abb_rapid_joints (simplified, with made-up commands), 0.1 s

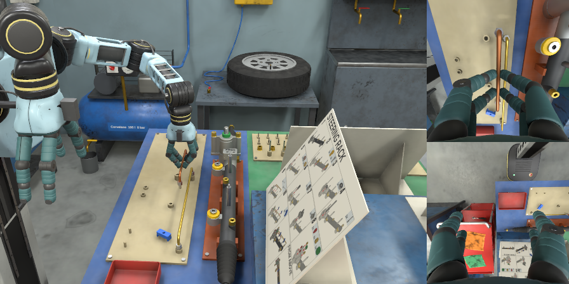R joints 30 120 -4 123 -52 97 116, 308 -362 411, 0 0 -100, 0 100 0, 112, tips 19 -66 131, 19 66 131, -19 66 131, -19 -66 131. L joints 68 47 -83 109 -107 86 62, 434 164 118, 0 0 -100, 100 1 0, 1, tips 19 9 130, 19 -8 130, -19 -8 130, -19 9 130. Torso joints 865. Base. Camera 594 -893 757, -5 88 -47, 100 6 0
T_ROB_R: MoveAbsJ [29.6,120.3,-4.4,123.2,-52.4,97.0,116.3], v10, fine, tool0;
T_ROB_R: g_MoveTo 111.7;
T_ROB_R: Set_thumb [18.6,-65.8,131.2];
T_ROB_R: Set_index [18.6,65.7,131.2];
T_ROB_R: Set_middle [-18.6,65.7,131.2];
T_ROB_R: Set_ring [-18.6,-65.7,131.2];
T_ROB_L: MoveAbsJ [67.8,47.1,-83.3,108.6,-107.3,85.6,61.7], v10, fine, tool0;
T_ROB_L: g_MoveTo 1.3;
T_ROB_L: Set_thumb [18.5,9.4,129.9];
T_ROB_L: Set_index [18.6,-8.1,129.9];
T_ROB_L: Set_middle [-18.6,-8.3,130.3];
T_ROB_L: Set_ring [-18.6,9.0,130.4];
Set_torso [864.7];
Set_base [0.0,0.0,0.0];

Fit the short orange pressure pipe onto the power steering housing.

T_ROB_L: MoveAbsJ [72.0,42.7,-80.7,97.1,-103.4,88.5,53.8], v500, fine, tool0;
T_ROB_L: g_MoveTo 0.0;
T_ROB_L: Set_thumb [18.5,-2.3,124.5];
T_ROB_L: Set_index [18.6,10.6,119.9];
T_ROB_L: Set_middle [-18.6,12.0,119.0];
T_ROB_L: Set_ring [-18.6,-11.0,119.5];
